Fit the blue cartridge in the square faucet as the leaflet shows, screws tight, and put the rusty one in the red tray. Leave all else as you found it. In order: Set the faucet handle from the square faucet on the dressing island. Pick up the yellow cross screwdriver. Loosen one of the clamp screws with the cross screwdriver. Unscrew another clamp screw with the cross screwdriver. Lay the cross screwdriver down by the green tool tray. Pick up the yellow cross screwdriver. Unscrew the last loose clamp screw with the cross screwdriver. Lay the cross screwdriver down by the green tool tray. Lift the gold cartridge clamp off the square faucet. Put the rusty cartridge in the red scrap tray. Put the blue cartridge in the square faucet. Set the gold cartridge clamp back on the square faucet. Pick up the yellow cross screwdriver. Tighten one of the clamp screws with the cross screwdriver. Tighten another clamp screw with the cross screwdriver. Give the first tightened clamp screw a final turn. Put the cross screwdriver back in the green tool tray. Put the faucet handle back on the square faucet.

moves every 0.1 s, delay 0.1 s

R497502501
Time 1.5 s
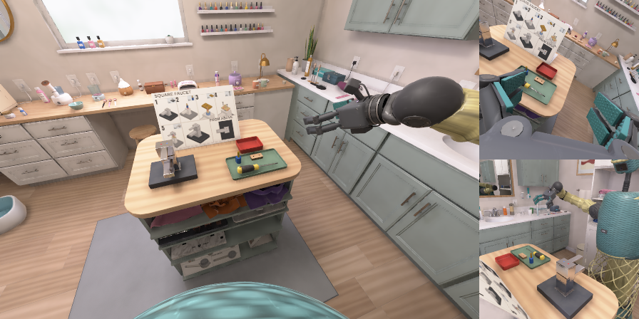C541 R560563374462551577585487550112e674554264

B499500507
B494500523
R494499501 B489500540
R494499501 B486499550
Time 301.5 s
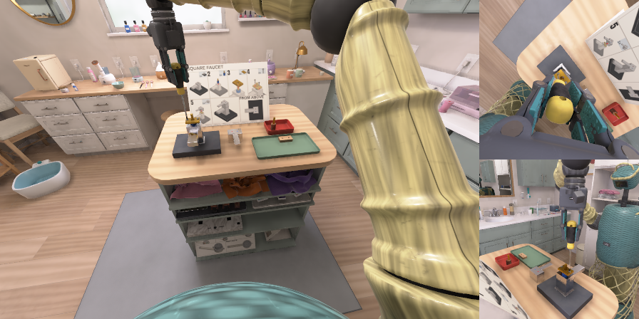C541 R444541412499600500587501549031e534499343

R500505502499555499500
R499504502499539499500
R498504503499517498500
hold
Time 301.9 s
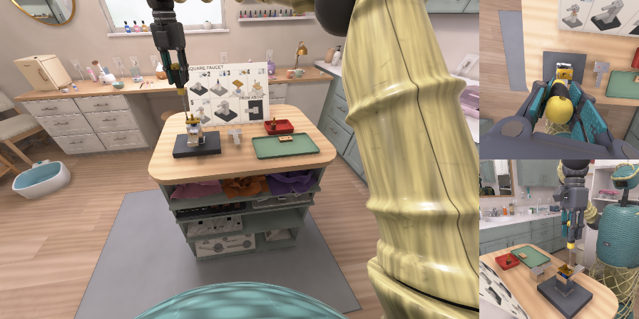C541 R445541412499600500599501488031e532495339

hold
R500505502500523499500
R501505501500546499500
R500505501500555498500
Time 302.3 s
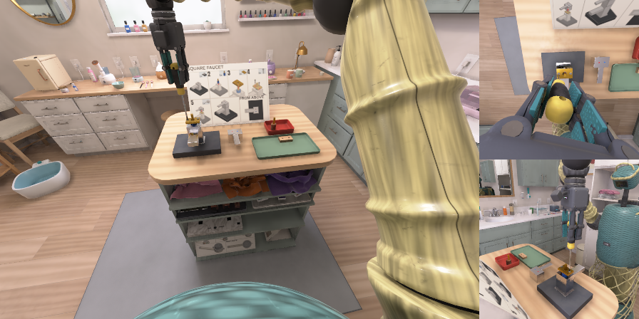C541 R445541412499600500593501463031e531492336

R499505501499553498500
R498505502499534498500
R498505502499513498500
hold
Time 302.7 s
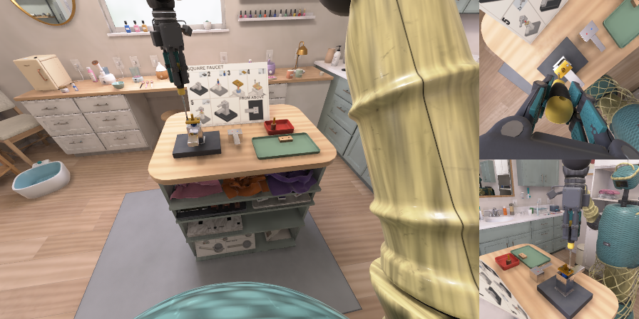C541 R445541411499600501557501418031e528488332

hold
R500505502499493499500e531499504
R499503502500487499500e535504509
R499496503499489499500
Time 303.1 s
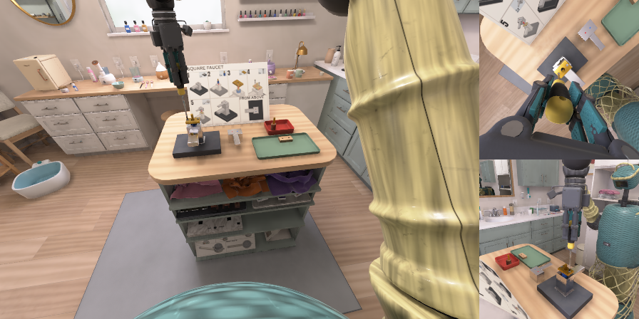C541 R445541411499600501561501421031e530490334

R500489502499494499500
R503487496500491499500
R507491491500484500500
R512497495500481500500
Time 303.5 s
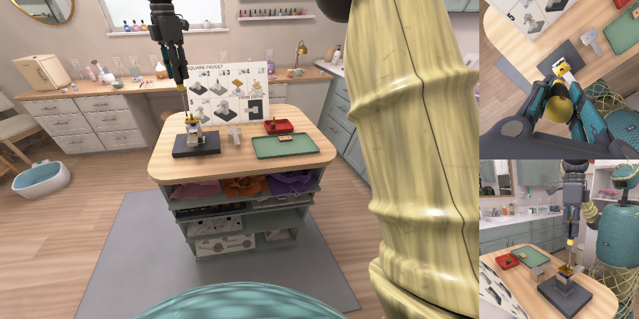C541 R446537410500600500572500431031e532490334

R517500502500480500500
R517502511499480500500
R515502516499480500500
R507503513500477500500
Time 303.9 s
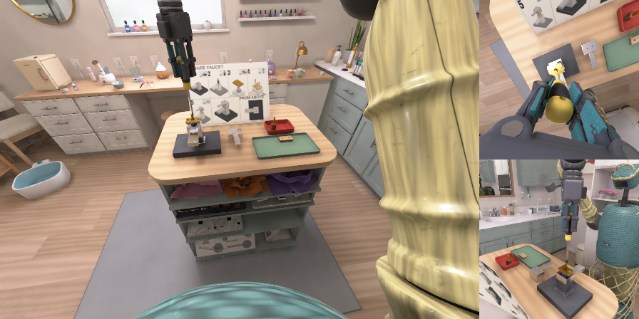C541 R454536411500600500590500456031e539492337

R500501507500474500500
R497500502500473500500
R497501502500471500500e529500501
R498502504500462500500
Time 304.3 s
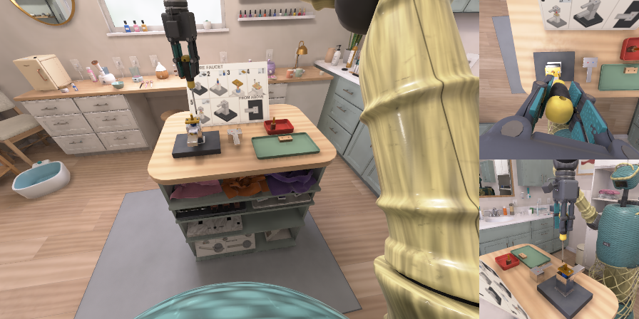C541 R455536413500600500600500494031e541495340

R498502504500452500500
R498503504500450500500
R499502504500455500500
R499501502500473500500
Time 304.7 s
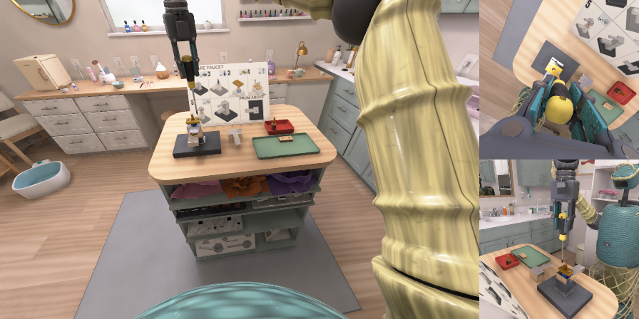C541 R455537413500600500582500558031e543501344

R498501501499490500500
hold
R497502502500500500500
hold
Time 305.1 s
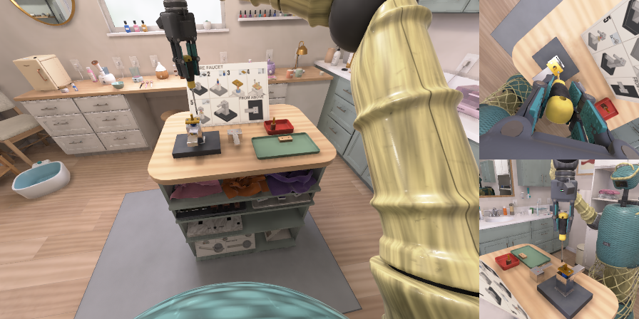C541 R454537413500600500571500570031e543501345

hold
hold
R499502503
R499502503
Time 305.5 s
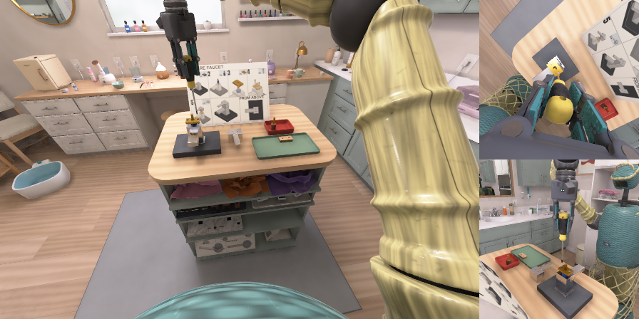C541 R454537413500600500571500570031e543501345

R499502503
hold
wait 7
R498501501
hold
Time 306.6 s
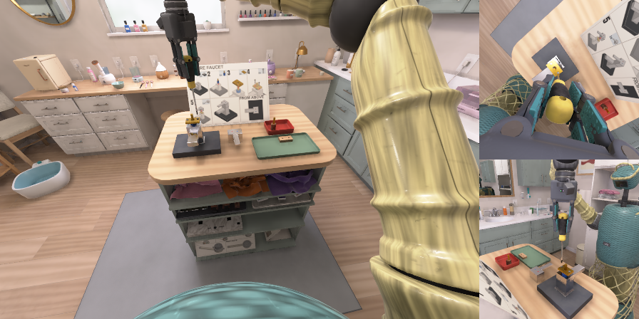C541 R454537413500600500571500570031e543501345

hold
hold
R499501503
hold
hold
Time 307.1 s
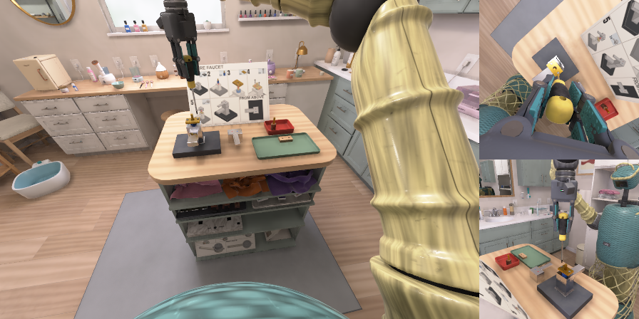C541 R454537413500600500571500570031e543501345

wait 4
R498507501
R497512500
R497513501
R499510502
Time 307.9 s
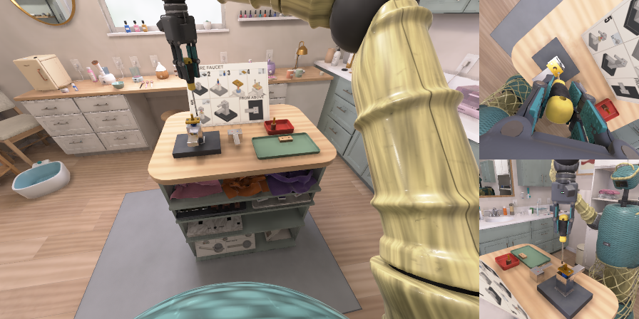C541 R454539413500600500571500570031e544502345

R499508502
R499506502500502500500
R498506502499510500500
R498506503499520500500
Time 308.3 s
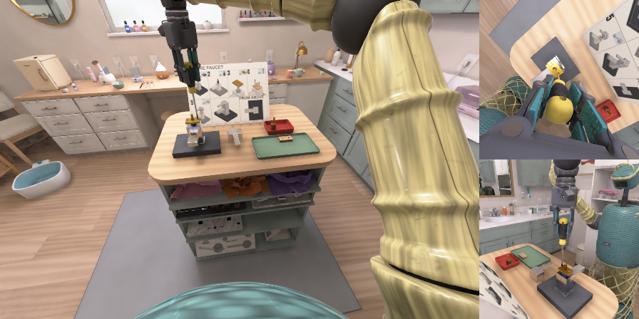C541 R454541413500600501573500568031e544502346

R499506502499531499500
R499506502499541499500
R500505501500546499500
R500505502499547499500
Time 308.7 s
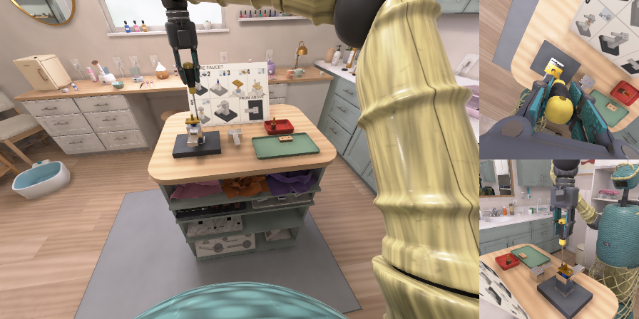C541 R455541413499600501597500525031e543498342

R500505502499548499500e518481484
R500505502499545499500e517481483
R499505501499529498500
R499505502499512498500
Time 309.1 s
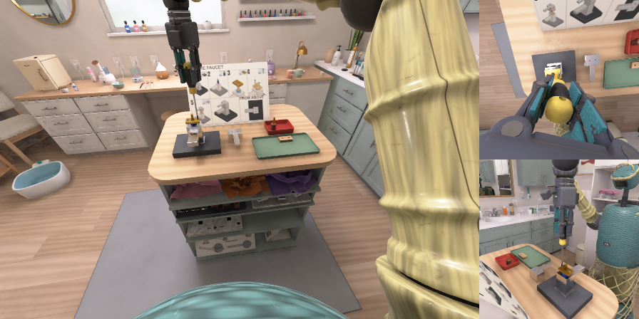C541 R455541413498600500594502467031e542493338

hold
hold
R499505502499511499500
R498505501499522499500
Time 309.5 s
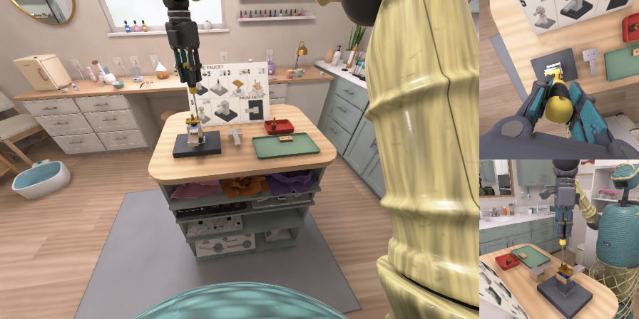C541 R455541413499600500590501457031e541491337

R498505500499531498500
R498505500499535498500
R498505501499525498500
hold
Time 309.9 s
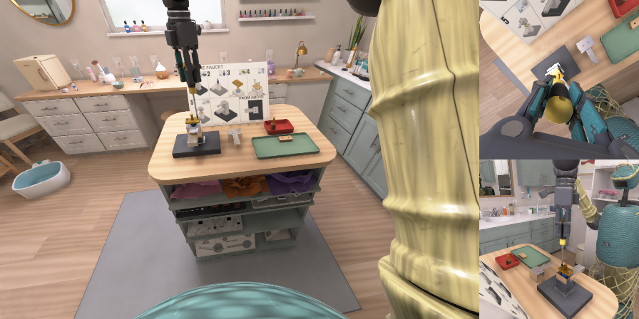C541 R455541412499600501565502424031e538488333

hold
hold
R499505502499494499500
R499504502499488499500
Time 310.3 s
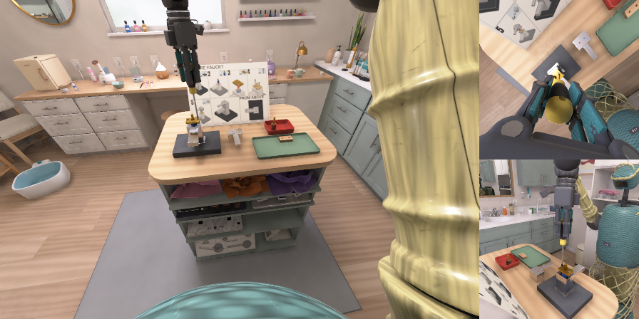C541 R455541412499600501563501422031e538488333

R498499502499490499500
R498495502499494499500
R498494501499489499500
R497497502500481500500
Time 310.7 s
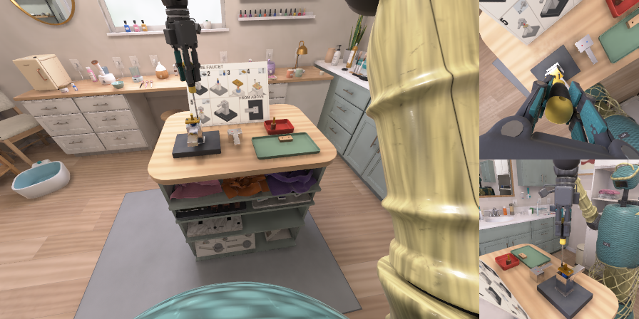C541 R455540412500600500572500430031e538489334

R498500503500474500500
R499501503500472500500
R502498504499480500500
R507493504499490500500
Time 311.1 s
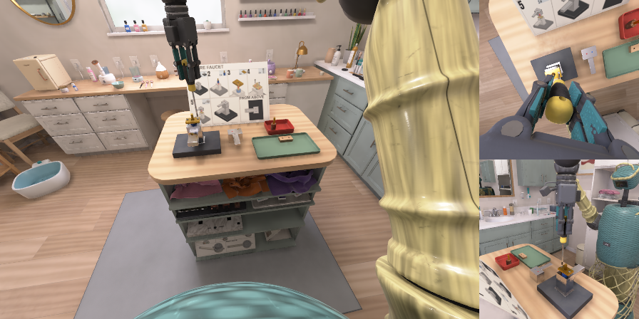C541 R455539412500600500593500463031e540492337

R516490507498491500500
R525489509497487499500
R534494511496484498500
R540501511496483498500
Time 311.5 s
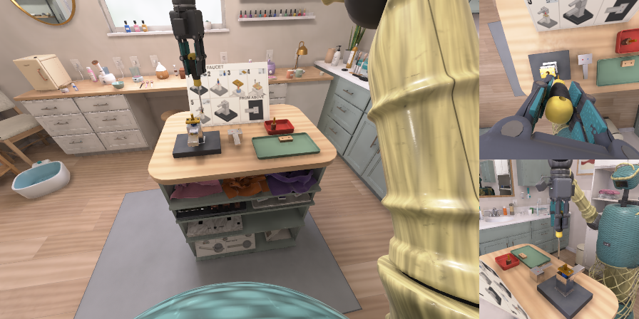C541 R464534415501600497598498480031e546494339

R543507510495482499500
R545510509495481499500
R545512509496481498500
R546513508496482498500
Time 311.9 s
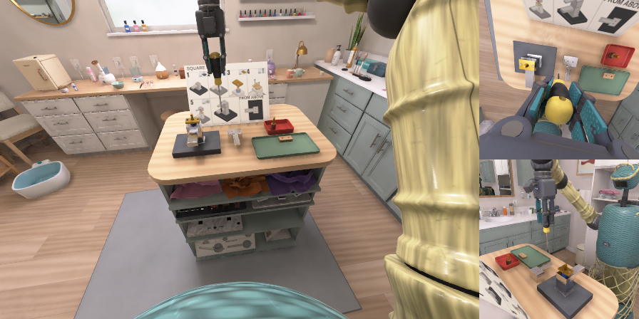C541 R483537418504600492600497507031e559497341

R546512508496482498500
R546512508496482498500
R546513508495482498500
R546513509495482498500
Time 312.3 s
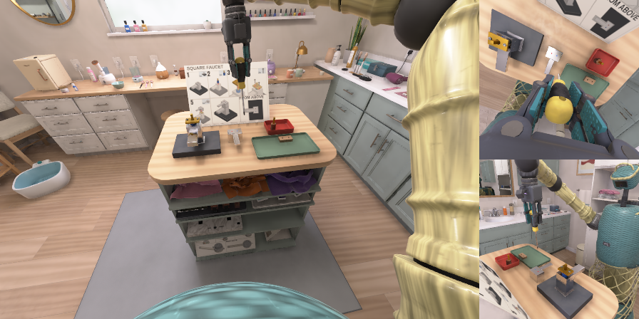C541 R501541421509599488595495531031e570501341

R546515509496481498500e546506490
R544517508496481498500e542502487
R539520506496481499500e541507490
R534527507496482499500e537508491
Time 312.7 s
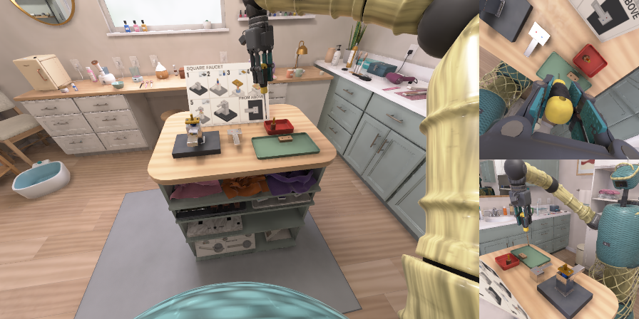C541 R523548424515598485580497559031e583504340

R527536507496483498500e531507492
R519538506496485498500e530512496
R511532504497489499500e529514498
R505523503498493500500
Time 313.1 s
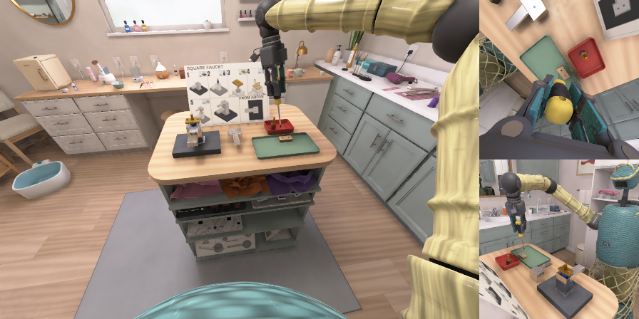C541 R535562426521596484564499577031e588507340

R501512502500496500500
hold
hold
hold
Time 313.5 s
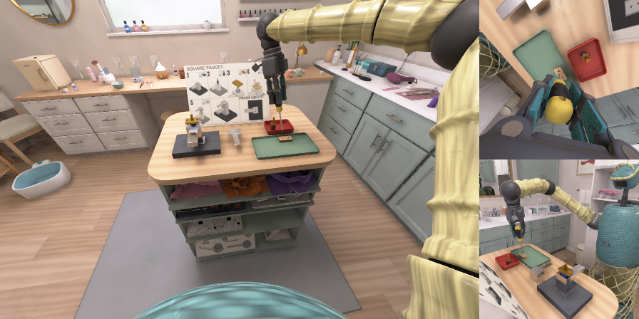C541 R536567426522596485560499580031e589508341

hold
hold
hold
hold
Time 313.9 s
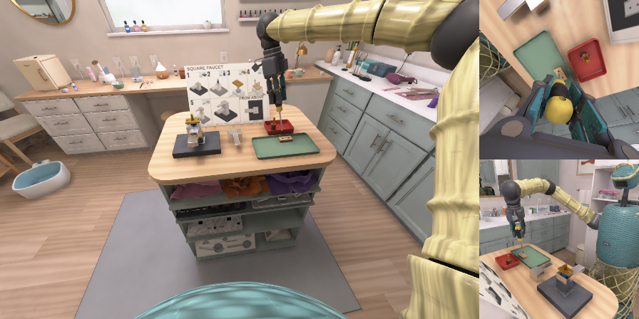C541 R536567426522596485560499580031e589508341

hold
R499506500499500499500
R500511500
R500514500
R500513500
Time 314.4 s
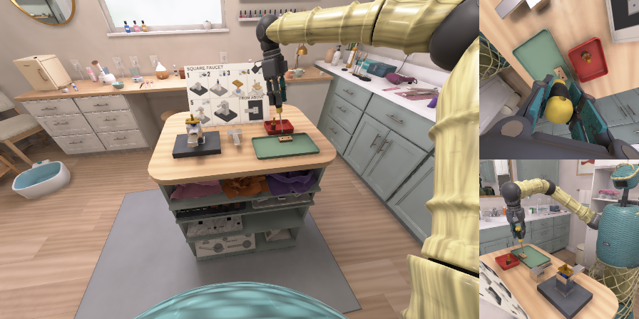C541 R536569426523596484560500580031e590509341

R499510500
R498508501
R499506500
R501505499500500501500
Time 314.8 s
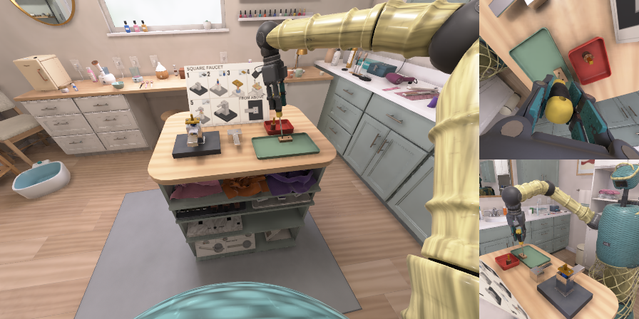C541 R536573425522596484560500580031e591510341

R504504498501500503500
R507504496503500505500
R508504495504500506500
R507503495504500506500
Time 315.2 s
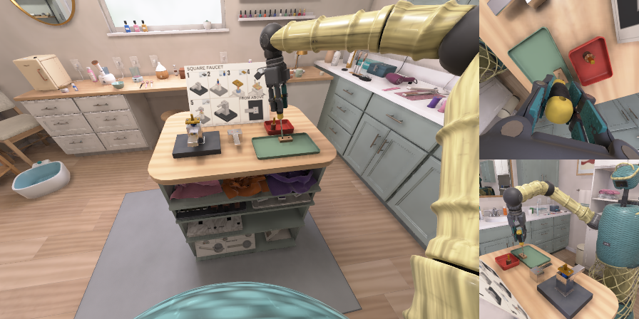C541 R538574424519597487560500580031e596510339

R503502497502500504500
R500501500
hold
hold
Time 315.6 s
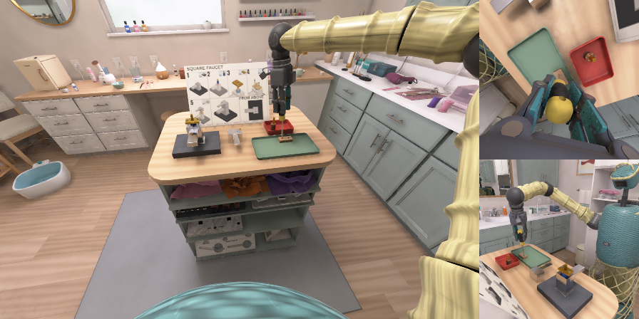C541 R540575422513599490559500580031e602511336

R500502501500501500530
hold
R499501502500500500500
R498501502
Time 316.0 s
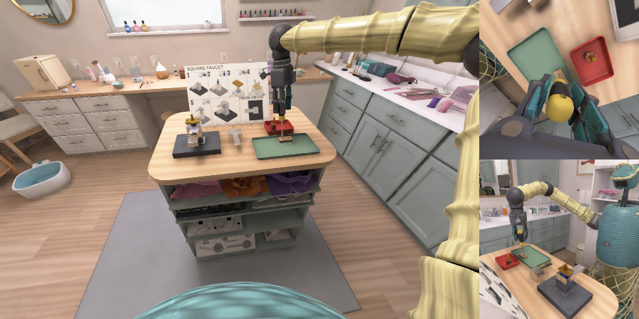C541 R541575422513599490560500580049e603511336

hold
hold
hold
R499502501502500502500
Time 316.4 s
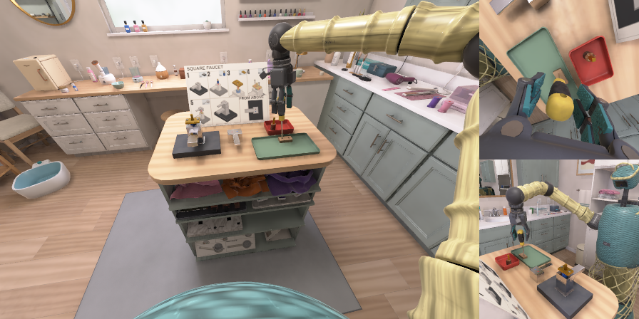C541 R540575422513599491560500580061e602511336

R500502501504500505500
R502502500507500509500
R502502499509500512500
R502502499510500515500
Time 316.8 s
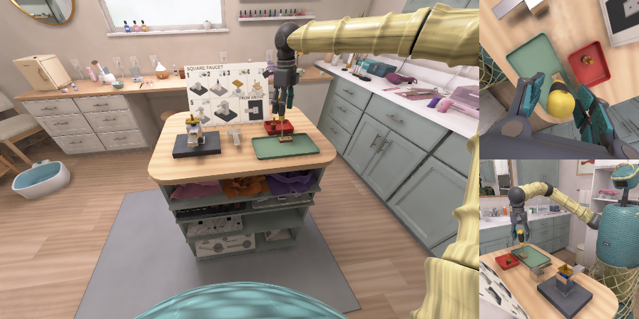C541 R541575422501600500560499580061e612513331

R501502499511500516500
R502503499511500516500
R503503498512500516500
R503503498512500516500
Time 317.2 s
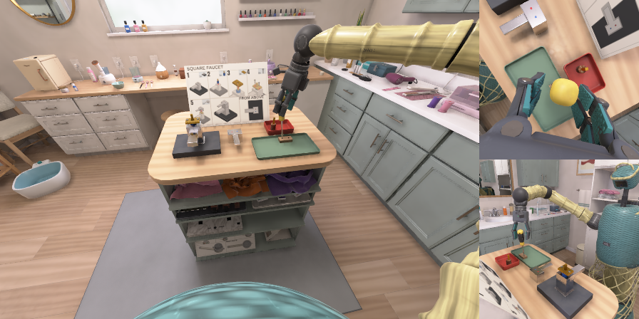C541 R543576421478596517560500580061e628520322

R502502499511500516500
R502502499510500515500
R502503499510500514500
R501502499508500511500
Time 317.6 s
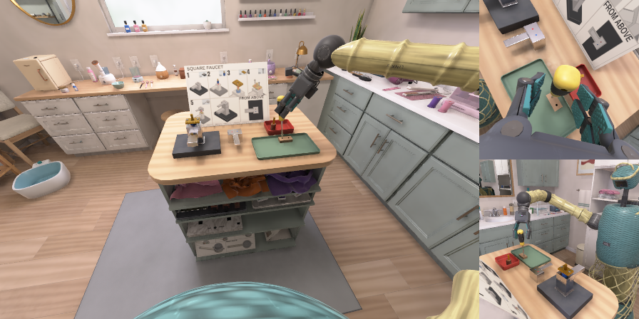C541 R544576420458585531560500580061e642530314

R500501500505500508500
R499501501503500504500
hold
R498502501
